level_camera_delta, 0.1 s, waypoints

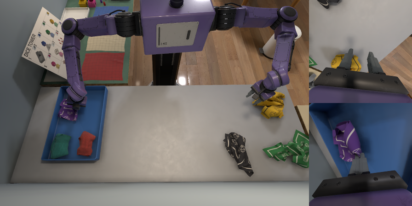R -475 900 390, -39 92 0, 92 39 0, 3. L 536 825 401, 0 100 0, -45 0 89, 45. Base. Camera 1757, -1 91 42, 100 1 0

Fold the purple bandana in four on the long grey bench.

R520505500500500502499 L500500501500499500500 B500500500
